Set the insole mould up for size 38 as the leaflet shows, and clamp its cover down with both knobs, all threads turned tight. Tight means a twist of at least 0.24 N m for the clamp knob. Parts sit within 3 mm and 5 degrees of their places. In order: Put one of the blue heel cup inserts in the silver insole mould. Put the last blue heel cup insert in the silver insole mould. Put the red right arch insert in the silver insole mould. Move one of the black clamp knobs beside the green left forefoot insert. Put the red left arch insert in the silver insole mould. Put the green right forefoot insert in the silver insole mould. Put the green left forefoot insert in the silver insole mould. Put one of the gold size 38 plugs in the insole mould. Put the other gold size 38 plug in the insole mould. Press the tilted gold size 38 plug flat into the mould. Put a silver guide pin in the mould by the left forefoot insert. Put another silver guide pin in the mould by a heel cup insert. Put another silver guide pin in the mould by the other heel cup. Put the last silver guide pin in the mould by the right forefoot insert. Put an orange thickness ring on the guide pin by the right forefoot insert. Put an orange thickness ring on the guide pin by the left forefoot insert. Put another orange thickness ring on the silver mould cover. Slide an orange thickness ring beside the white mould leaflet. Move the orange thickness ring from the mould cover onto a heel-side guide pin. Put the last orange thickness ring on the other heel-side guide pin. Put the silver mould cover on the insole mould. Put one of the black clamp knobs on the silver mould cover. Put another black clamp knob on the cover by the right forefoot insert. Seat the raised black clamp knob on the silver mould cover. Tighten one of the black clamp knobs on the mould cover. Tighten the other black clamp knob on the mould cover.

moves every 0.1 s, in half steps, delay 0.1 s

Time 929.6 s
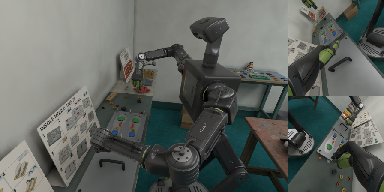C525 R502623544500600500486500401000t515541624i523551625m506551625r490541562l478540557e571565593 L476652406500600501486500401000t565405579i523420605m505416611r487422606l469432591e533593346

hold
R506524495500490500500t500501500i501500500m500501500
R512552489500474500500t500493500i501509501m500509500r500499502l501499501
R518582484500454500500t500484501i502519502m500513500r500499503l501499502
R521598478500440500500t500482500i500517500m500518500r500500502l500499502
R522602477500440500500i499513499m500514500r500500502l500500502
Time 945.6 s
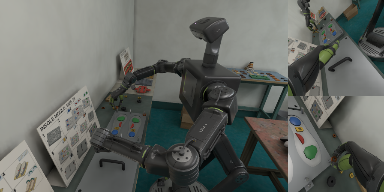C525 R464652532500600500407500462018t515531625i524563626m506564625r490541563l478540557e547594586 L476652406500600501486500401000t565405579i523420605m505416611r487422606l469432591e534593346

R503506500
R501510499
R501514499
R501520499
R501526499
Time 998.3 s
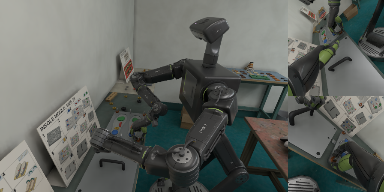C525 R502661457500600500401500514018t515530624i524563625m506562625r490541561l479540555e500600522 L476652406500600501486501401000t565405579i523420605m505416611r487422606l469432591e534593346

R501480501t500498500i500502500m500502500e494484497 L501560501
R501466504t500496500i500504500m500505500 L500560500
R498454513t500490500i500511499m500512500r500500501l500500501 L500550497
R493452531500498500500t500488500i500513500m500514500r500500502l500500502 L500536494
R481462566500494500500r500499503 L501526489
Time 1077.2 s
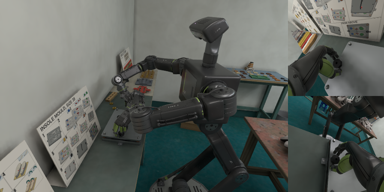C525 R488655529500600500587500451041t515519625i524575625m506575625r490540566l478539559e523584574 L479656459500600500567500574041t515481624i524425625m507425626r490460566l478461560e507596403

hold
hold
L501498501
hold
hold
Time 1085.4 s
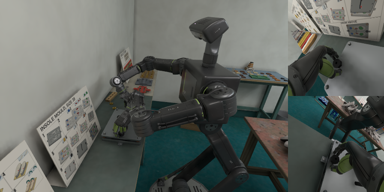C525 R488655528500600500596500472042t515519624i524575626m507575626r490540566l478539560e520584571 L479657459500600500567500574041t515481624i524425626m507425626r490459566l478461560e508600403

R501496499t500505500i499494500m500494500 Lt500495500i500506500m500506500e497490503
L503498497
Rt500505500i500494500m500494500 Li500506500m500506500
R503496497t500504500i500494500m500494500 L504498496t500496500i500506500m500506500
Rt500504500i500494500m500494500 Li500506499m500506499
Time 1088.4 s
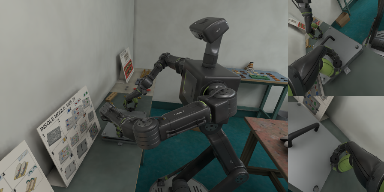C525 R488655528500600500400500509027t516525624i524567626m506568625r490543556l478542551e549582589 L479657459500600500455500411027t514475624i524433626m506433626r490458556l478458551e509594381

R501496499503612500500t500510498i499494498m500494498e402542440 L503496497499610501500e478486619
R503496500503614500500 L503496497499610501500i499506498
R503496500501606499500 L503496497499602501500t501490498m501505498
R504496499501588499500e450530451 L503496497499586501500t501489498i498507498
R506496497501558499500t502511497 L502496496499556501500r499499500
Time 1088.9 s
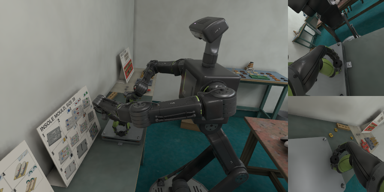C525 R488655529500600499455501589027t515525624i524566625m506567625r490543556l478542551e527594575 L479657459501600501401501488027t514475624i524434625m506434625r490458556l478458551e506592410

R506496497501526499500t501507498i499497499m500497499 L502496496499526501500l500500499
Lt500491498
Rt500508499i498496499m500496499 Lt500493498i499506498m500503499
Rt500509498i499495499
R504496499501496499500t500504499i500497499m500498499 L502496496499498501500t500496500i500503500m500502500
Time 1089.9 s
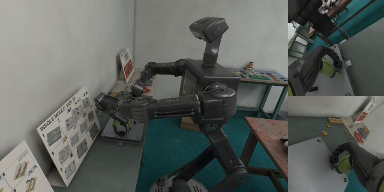C525 R488655529500600500466500594033t516522624i525569625m506570625r490543556l478542551e525595573 L479657459500600500400500500032t514478624i524431626m507431625r489457556l478458550e506591414

R501496499500396500500t499498500r500498507l501498505 L503500497500398500500t500502500r500502507l501501504e507512394
R504496499500390500500i500501500l501499503 L503498497501392501500r500500504l501501506
R504496499499390501500r500500504l501498503 L503496497503392500500t500498501m499500500r500500504
R503498500499390501500r500500502l501499503 L503498500503392500500l500501503e528502397
R503498500499400501500r500500502 L503498500503400500500r500500502l500500502
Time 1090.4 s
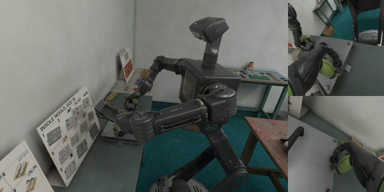C525 R488655529501600500405501531042t515518624i524575625m506575625r490541563l478540556e544585587 L479657459500600499438499422042t515482624i524425626m507425625r490459563l479461558e508594387

R503498500499414501500r500500502l500500502 L501498499503414500500e519476434
R500498500499422499500 L501498499501422501500r500501501
R500496500499430499500 L501498499501430501500e506456468
R500496500499438501500 L503498500503438500500r500501501
R500498500499442501500 L501498499501442499500e496456496
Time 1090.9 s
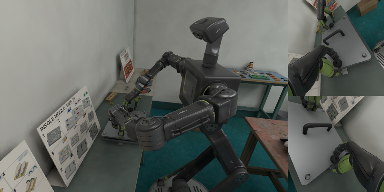C525 R489655528501600501411502454042t515518624i524575625m506575625r490541566l478539559e557579592 L479657459500600499512499401041t515481625i524425626m506425625r490459565l478461560e512587371

R500498500499444501500 L504498499500444500500
R499498499499442501500 L503498500501442501500
R500498497500438500500 L503500500501438501500
R502498496500438500500 L501498499500438500500
R503498497499430499500 L500496497500430500500
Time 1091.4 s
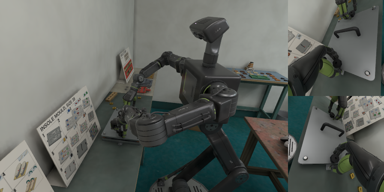C525 R488655529500600501447501415042t515518624i524575625m506575625r490541566l478539559e554579591 L479657459500600500560500420041t515481625i524425626m506425625r490460566l478461560e512584369

R501498499499414499500e442506480 L500496500501414501500
R502496496499400499500 L501498501501402501500
R500496497500394500500 L503498500501394501500e484546574
R503500497500392500500 L501498499500392500500
R501498499500392500500 L501498499500392500500
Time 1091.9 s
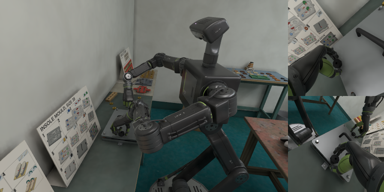C525 R488655528500600500525500403042t515518624i524575625m506575625r490541566l478539559e539581585 L479657459500600501599500488041t515481625i524425626m506425625r490460566l478461560e511597379

R503498497501398499500 L504498499499400499500e494536595
R503496497501412499500 L506498497499414499500e494518583
R501498499501434499500 L506498497497434500500e493498563
R503498500503466500500 L504500499497466500500
hold
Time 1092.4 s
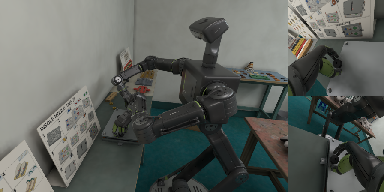C525 R488655528500600499589499454042t515518624i524575625m506575625r490541566l478539559e523584574 L479657459500600501575500566041t515481625i524425626m506425625r490460566l478461560e509604400

hold
hold
Rt500505500i500495500m500495500 Lt500494500i500505500m500505500e497490503
R501496499
Ri500495500m500495500 L500498500t500494500i500506500m500505500
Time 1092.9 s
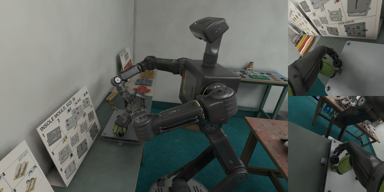C525 R488655528500600500591500458039t515519624i524574625m506574625r490541566l478539559e522584573 L479657459500600500572500569039t515480625i524426626m506426625r490460566l478461560e509603401

Rt500504500i500495500m500495500 Lt500499500i500506500m500505500
Ri500495500m500495500 Li500506500m500505500
R503498497500504500500t500499500i500495500m500499500 L503498497500504500500i500503500m501500500e496490498
R501498499500520500500t500501500i500499500m500499500 L503498497500520500500t501492498m500501499e491476487
R501498499500542500500t500506499i499498499m500497499r500500499 L503498500500542500500t501488497i499503498m500503498r500500498l501500498
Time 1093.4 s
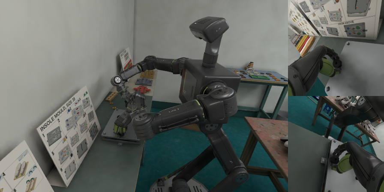C525 R488655528500600500590500457030t515522625i524567626m506568626r490541566l478539559e522584573 L479657459500600500573500568030t514477625i524433626m506432626r490460566l478461560e508602401

R501498499501572501500t501511498i499496498m500495498r500500497l501500497e542492535 L501498499500570500500t501485497i499505498m500505498r500500497
R501498499501596501500t501508498i499496499 L500498497500594500500t500487497i499506498l501500497
R501498499500606503500i499496499r500500497 L500498497500606500500r500500497
R501498499500608503500t501508498i499495499m499494498r500500497l501501497 L500498497500608500500r500500497l501500497
R500496500500610503500t501510498 L499498499500608500500
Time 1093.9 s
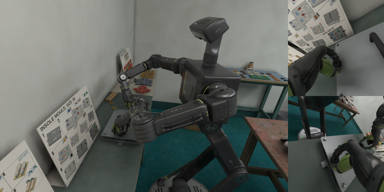C525 R488655528500600501543500410027t515525624i524566625m507568625r490540563l479539557e535583583 L479657459500600500600500507028t515475624i524433625m506432625r490460562l479461557e508594385

R501496501499608501500m500493498r500500497l500500498 L499498499500606500500r500499497l500500498e516454434
R501496501499592501500i499494499r500501497l500500498 L500498497501592499500l500500498
R501496501501576501500l500500498 L499498499501576499500e502450479
R501496501501568501500r500501497l500501498 L500498500501568499500r500499498l500499498
R501496501500560503500 L501498499503560500500e491444511
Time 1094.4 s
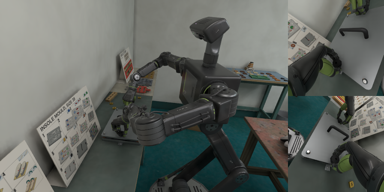C525 R488655528501600500457501410027t515526624i524566626m507568626r490541559l479540553e552579590 L480657459500600499569499427028t515475624i524433625m506432625r490459559l479461553e511582371

R501496501500552503500 L501498499503552500500
R501496501501548501500r500501499l500501499 L499498499500546500500r500499499l500499499e492478515
R501496501503546500500e503500500 L499498499500544500500e500522500
R503496500503548500500 L500498500500548500500e506562492
R503496500503556500500 L500496500500556500500e510584493
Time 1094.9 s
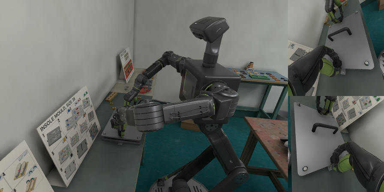C525 R488655528501600499420500441027t515526624i524566626m507568626r490542556l478541551e557578592 L479657459500600500527500404028t516475624i524433625m506433625r490458557l478459551e510574373

R503496500501564501500 L501496499500564500500e510590508
R501496501501568501500 L501496499503570500500e503582530
R501496501501582501500 L501498499501582499500
R503496500503600500500 L501498499500598500500t498487497r499499499l500499500
R503496500503608500500 L501496499500608500500
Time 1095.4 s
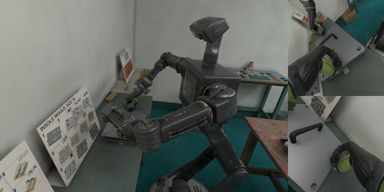C525 R488655528501600499400501497027t515526624i524567626m507568626r490542556l478541551e552581590 L479657459500600500468500405028t516475624i524433625m506432625r490458557l478459551e511594378

R503496500503610500500 L501496499500608500500
R503496500503612500500e401542436 L501498499499610501500
R504496499503608500500 L503498497497608500500
R504496499503596500500 L504496499497596500500e497480607
R504496499501580499500t499505499i499496499m499494498r499501499e454526452 L506496497497580500500
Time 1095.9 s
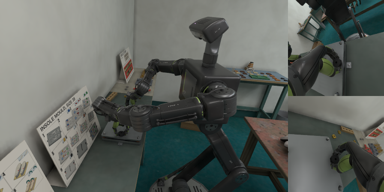C525 R488655529500600499444501583027t516525624i524566626m507568626r490542556l478541551e529592577 L479658459500600501403500475027t515474624i524432625m506432625r489457556l478458551e506593406

R504496499501550499500 L504496496497552500500
Rt499507499i499495499
R506496497t499508498i499495498 Lt498490498i499508499m500505499
Rt499510498i499494498m500493497 Lt498493498i500506499m500504499
hold
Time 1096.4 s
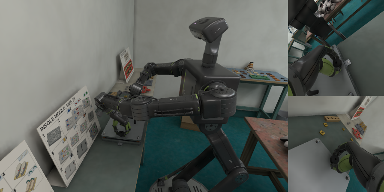C525 R488655529500600500480500598027t516525624i524566626m506567626r489543556l478541551e523596571 L479657459500600501401500514027t514474624i524432625m506432625r489457556l478458551e506591417

Lt500493499
Li499505499
L506496495
hold
Lt501491498i499504499m500503499
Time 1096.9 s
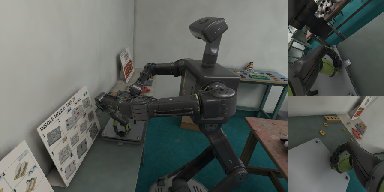C525 R488655529500600500480500598027t516525624i524566625m507567625r489543556l478541551e523596571 L479657459500600500401500514028t513475625i524433625m506432625r489457556l478458551e506591416

Lt502489498
Lt502488497i499505499m500504499
Rt499505499i499496499m500496499 Lt501493498i500503499m500502499
R504496499500494500500t500501500i500499500m500499500 L504496496500494500500t500499500i500501500m500501500
R504498499500484500500t500498500i500502500m500502500 L504496496500484500500t500502500i500498500m500498500
R504498499500466500500t500496500i500504500m500504500 L504496496501466501500t500504500i500496500m500496500
R501498499500446500500t499493500i500508500m500507500r500499501l500499501 L503496497501442501500t501507500i500492500m500492500r500501501l500501501
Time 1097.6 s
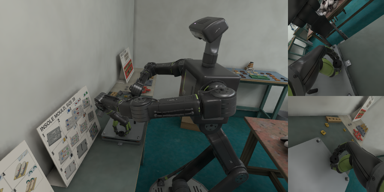C525 R488655529500600500473500596030t516523624i524568626m507569626r489543556l478541551e524596571 L479657459500600500400500506031t512477625i524432626m506431625r489457556l478458551e506591415

R500496500500418500500t499494500i499508500m500506500r500499502 L503498497500414500500t502506500i500494500m500495500r500500503l500500503
R500496500500398500500t499498500i499504500r500498506l501498505 L501498499500392500500t502502500r500501505l500501504e505514395
R501496499499392501500r500499504l501499504 L501498499501382501500r500501503l501502506
R503496497499394501500i500499500 L503496497503384500500r501503504l501502504e524508381
R504496499499396501500r501498503l500500502 L503498497503388500500r500501504l501500502
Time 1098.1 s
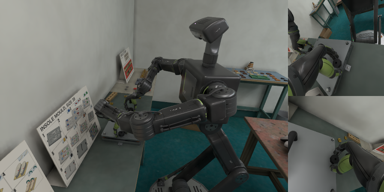C525 R488655529501600500411501546042t515518624i523576626m507576626r490541561l478539555e538588583 L479657459499600499433499426042t514482625i524425626m506425625r490458561l478460557e507594392

R503496500499402501500r501498503 L503498500503394500500r500501505l501500501e527486411
R501496501500422503500r500499503 L504498502503416500500t500499500r500500502l501500501e514458438
R500498500499438501500l501500502 L501498501503434500500r500500502e500436467
R500498500499446501500r500501501 L500498500501442501500l500501501e494426487
R501498499499448501500r500501501l500500502 L501500499501444501500
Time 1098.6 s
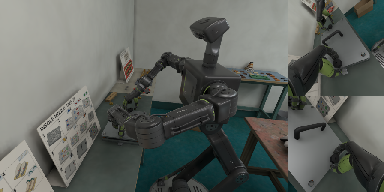C525 R488655529501600501403501474042t515519624i524575626m507576626r490539564l479539558e555580591 L479657459500600500506500400041t515481625i524425626m506425625r490460566l479460559e511587372

R501498499500452500500r500501501 L503498497501446501500e491436508
R501498499500456500500l500500501 L503498497500450500500
R501496499500458500500r500500501 L504496499500454500500
R501496499500458500500 L504498499500454500500
R501498499500456500500 L501498499501452501500
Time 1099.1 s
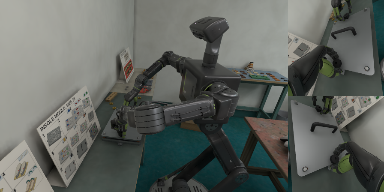C525 R488655529501600500422501437042t515519624i524575626m507576626r490540566l478539559e557578592 L480657459500600500550500413041t515481625i524425626m506425625r490460566l478461559e510574372

R501500499500450500500 L499498499501444501500
R501498499500444500500 L499498499501436501500e500540508
R501498499500440500500 L500496500501434501500
R503498497499430499500 L503496500500426500500
R503498497499412499500e440510479 L503498500501406499500
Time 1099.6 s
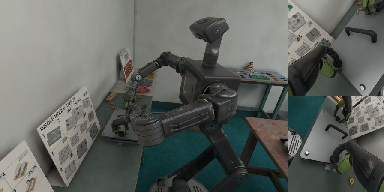C525 R488655529500600501462501407042t515519624i524575626m507576626r490540566l479539559e553579591 L479657459500600500588500452041t515481625i524425626m506425625r490460566l478461559e511585373

R502498496499398499500 L501500499500388500500
R500498497500392500500 L501500499500382500500e484546598
R503498497500392500500 L504500499500388500500
R503496497500392500500e419510449 L506498500499404499500e497536586
R503498497501396499500 L507498499499428499500e497514568
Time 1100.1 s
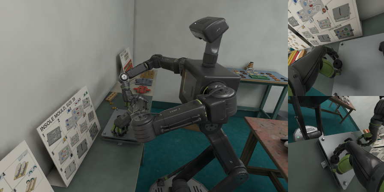C525 R488655528500600499552500415042t515519624i524575626m507576626r490540566l479539559e535583583 L479657459500600501588500547041t515481625i524425626m506425625r490460566l478461559e508597392

R501498499501410499500 L506498497497464500500
R501498499501434499500
R501498499501466499500
L503498500500500500500
R503498500
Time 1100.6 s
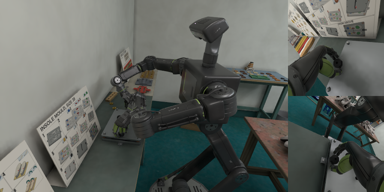C525 R488655528501600499591499459042t515519624i524575626m507576626r490540566l479539559e522584573 L479657459500600500574500567041t515481625i524425626m506425625r490460566l478461559e508599401

R503498500501500501500
hold
hold
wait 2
L500498500
hold
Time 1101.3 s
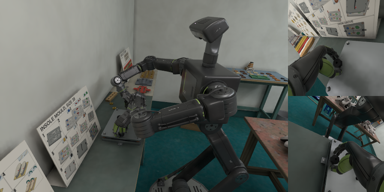C525 R488655528500600500591500459042t515519624i524575626m507576626r490540566l479539559e522584573 L479657459500600500574500567041t515481625i524425626m506425625r490460566l478461559e508599401

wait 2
R501496499t500505500i500494500m500494500 L501498499t500494500i500506500m500505500
hold
Rt500505500i500494500m500494500 Lt500495500i500506500m500505500
R503496497t500504500i500494500m500494500 L501498499t500500499i500506500m500505500
Rt500499500i500494500m500494500 Li500506500m500505500
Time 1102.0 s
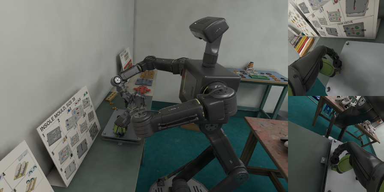C525 R488655528500600500591500459031t515523624i524569626m507570626r490540566l479539559e522584573 L479657459500600500574500567031t515477625i524431626m506430625r490460566l478461559e508599401

R501496499500504500500t500499500i500496500m500499499 L501498499500504500500t500498500i500501500m500501500
R501498499500520500500t500506499i500498499m500498498r500500499 L501498499500522500500t501493499i499502499m500501499r500500499
R501498499501542501500t500511498i499496498m499495498r500500497l500500498 L501498499500546500500t501488498i499503498m500503498r500500497l501499498
R501498499501572501500t501513497i499494498m499493498l501500497e541494533 L501498499500578500500t501487497i499506498m500505498e498466435
R501498499501596501500t501509498r500500497 L500498497500604500500r500500497l501499497
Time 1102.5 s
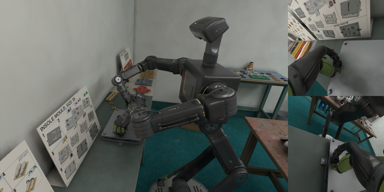C525 R488655528500600500584500445028t515524624i524566626m507568625r490540565l478539559e524584575 L479657459500600500585500553028t515476624i524433625m506432625r490460565l479461559e507598397

R501496499500608503500t501507499i499496499m500495498r500500497l501501498 L500498497500618500500r500500497e510452404
R501496499500608503500t501508499i499495499m500494498r500500497l501500498 L500498497500618500500r500500497l500500498
R500498500499606501500t501509498r500500497l500500498 L500498497500616500500t500488498r500500497l500500498e518450422
R500496500499600501500t502511498i499494499m500493498r500500497l500500498 L500500497501610499500
R500496500500578503500i499494498l500500498 L500498497501586499500r500499497l500499498e504442475
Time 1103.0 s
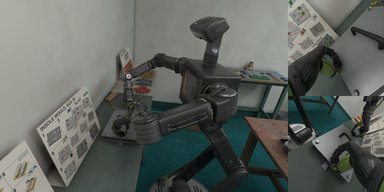C525 R488655528501600500506500400027t515525624i524566626m506567625r490540560l479540555e543581587 L479657459500600499590499455028t516476624i524434625m506433625r490460561l479460555e510586375

R500496500500552503500r500501498l500501498 L499498499503556500500
R501496501501538501500l500501498 L500500500501540499500r500499498l500499498
R501496501501534501500e514496504 L501500499500536500500e491450519
R500496500501534501500t500510497r499501499l500501499 L501500499500536500500t499488497r500499498l500499498
R501496501501532501500 L500500497500536500500
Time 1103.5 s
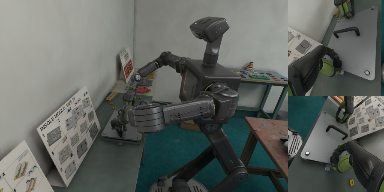C525 R488655528501600500455500410027t516525625i524566625m507568626r491541558l479541552e553579591 L479657459500600500552500415028t516476625i524434625m506433625r490459557l478459552e510572374

R501496501500534500500 L499498499500536500500e497496508
R501496501500536500500r500501499 L499498499500540500500r499498499
R500496500501538501500 L500498497501542499500e510574475
R501496501501538501500 L501498499501544499500e511584479
R503494500501538501500 L501498499500544500500e510580491
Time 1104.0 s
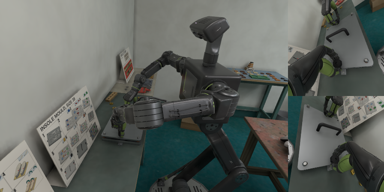C525 R488655528501600500429500430027t515525624i524566625m507568626r490542556l478542551e556578591 L479657459500600500519500402028t516476624i524434625m507433625r490457555l478458551e509574374

R503494500501540501500 L501498499501544501500e508568500
R501496501503548500500 L501496499501552501500e505568517
R503496500501560499500 L500496497500564500500t498488497e498566540
R501496501500566500500 L500498497499572499500
R501496501501578501500 L500498497500586500500
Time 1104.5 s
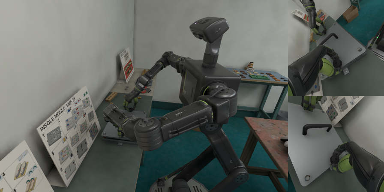C525 R488655528501600500406501465026t515526624i524566625m507568626r490542556l478542551e556579591 L479657459499600500473500404028t516475624i524433625m507433625r489457555l478458551e511592377

R501494501503594500500 L501498499500602500500
R501494501503606500500e414536465 L501498499499614499500e475488625
R503494500501610501500 L501498499497620500500
R503494500501610501500 L501496499499612501500
R503496500501612499500e413540436 L503496497499596501500t497490498
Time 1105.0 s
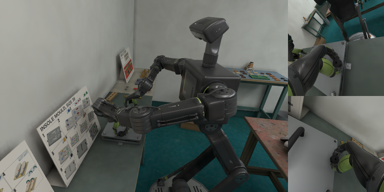C525 R488655528500600499412500548027t516525624i524566625m507567626r490542556l478542551e540587584 L479658459500600501406500465027t516475624i524433625m507432625r489457555l478458551e506593403

R504496499503602497500t500508498i499495499r500501499 L503496497497566500500
R504494499504586499500t500510498m499493497 L503496497497530500500
R504494499501560499500t500508498
R504496499500528500500t499507499i499496499m500494498
Rt499508499i499495499
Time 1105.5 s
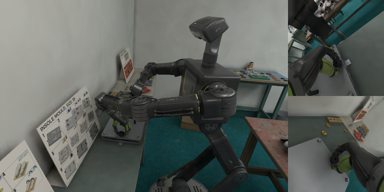C525 R488655529500600500477500597027t516525624i524566625m506567626r490543556l478542551e524596571 L479658459500600501401500514027t513474624i524432625m507432625r489457555l478458551e506591417

Rt499509498m500493497 Lt501491498i499508498
Rt500511498i499494499
R504496499501496499500t500505499i499497499m500496499 Lt500495499i499504499m500503499
R504498499501492499500t500499500i500501500m500500501 L503498497500494500500t499500500i499500500m500500501
R504498499500478500500t500498500i500503500m500502500 L503498497500482500500t500502500i500498500m500498500
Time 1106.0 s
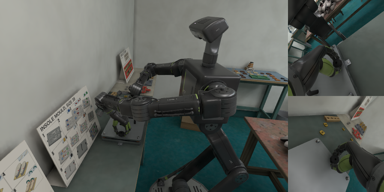C525 R488655529500600500479500598027t516524624i524566626m507567626r490543556l478542551e524597571 L479657459500600500401500513028t513474624i524432625m507432625r489457555l478458551e506591417

R504498499500460500500t499496500i500504500m500504500 L503496497500466500500t500504500i500496500m500496500
R501498499500436500500t499493500i500508500m500508499r500499502l500499501e529472535 L503498497500442500500t501506500i500493500m500494499r500501502l500501501e495504450
R501498499499408501500t499495500r500497503l500498504 L503498497500416500500t502506500i500495500r501504504l501503503
R501496499499388501500t500498500i499504500m500503500r500498506l500499503 L503498494500400500500t501503500r500501505l500501504
R503496497500382500500t500501500r500499504l501499505 L504498496500394500500t501501500r500501503l500500504e514510385
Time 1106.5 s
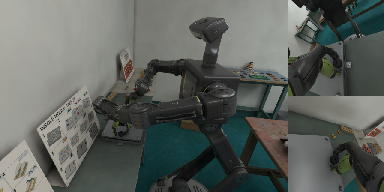C525 R488656529501600500422501563043t515518624i524575626m507576625r490540559l478540554e535589581 L479657459500600499411499453042t514482624i524425626m507425625r490459559l478460554e506593400

R504496499500384500500 L503498497503396500500r500499505l501501504
R504496499499390501500r500500502l501499504 L501496499503402500500l501501504
R503498500499398501500r500500502l500500502 L501498499503408500500l501501503
R501498501499416501500r500500502l500500502 L503498500503424500500r500500502e519492440
R500496500499432501500r500500502 L504498499503440500500l500500501e511478458
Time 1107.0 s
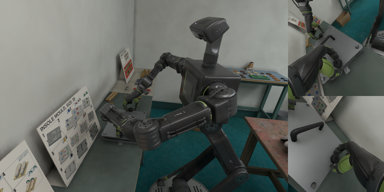C525 R489656528501600501402501480042t515519624i523575626m507575626r490540563l479539559e553581590 L479657459500600500472500404042t515482624i524425625m507425625r490459564l479461559e510594379

R500496500497438500500r500500502 L501498499500444500500r500501501
R500498500497440500500r500500502 L500500497500446500500r500501501e504466475
R500498500499442501500 L503500497500446500500
R500498500500442500500 L503498497500448500500
R501498499500442500500 L503496500501448501500e496466498
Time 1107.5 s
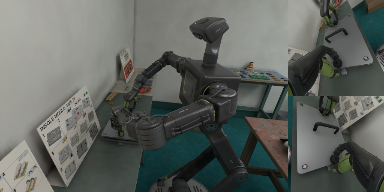C525 R488655529501600500428500431042t515519624i523575626m507575626r490540566l479539560e557578592 L479658459500600500522500402042t515482624i524425625m507425625r490460566l478461559e512586370

R501498499500440500500 L503498500500446500500
R503498497500434500500 L503498500500440500500
R503498497500426500500 L501500499501432501500
R502496496499418499500e444508480 L500498497501426501500
R502498496499404499500 L500496497501412501500
